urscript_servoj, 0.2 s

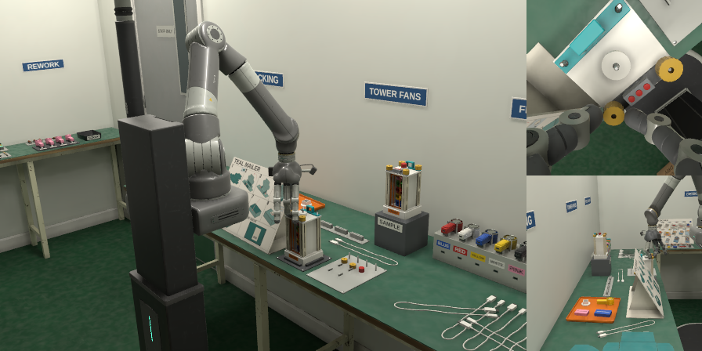R joints -58 33 -54 135 39 41 89, 427 57 198, 0 -1 -100, -71 -70 1, 21, tips 0 -24 176, 30 104 172, 0 21 177, -30 103 172. Torso joints 865. Base. Camera -709 -1259 881, 59 75 -31, 78 -63 -4
servoj([-1.0045, 0.5777, -0.9401, 2.3541, 0.6839, 0.7088, 1.5600])
rq_move(219)
set_thumb([0.000, -0.024, 0.176])
set_index([0.030, 0.104, 0.172])
set_middle([0.000, 0.021, 0.177])
set_ring([-0.030, 0.103, 0.172])
set_torso([0.865])
set_base([0.000, 0.000, 0.0000])

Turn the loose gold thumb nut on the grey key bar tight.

servoj([-1.0053, 0.5788, -0.9412, 2.3539, 0.6852, 0.7101, 1.5640])
rq_move(228)
set_thumb([0.000, -0.019, 0.176])
set_index([0.030, 0.125, 0.157])
set_middle([0.000, 0.018, 0.178])
set_ring([-0.030, 0.124, 0.157])
set_base([0.000, 0.000, -0.0004])
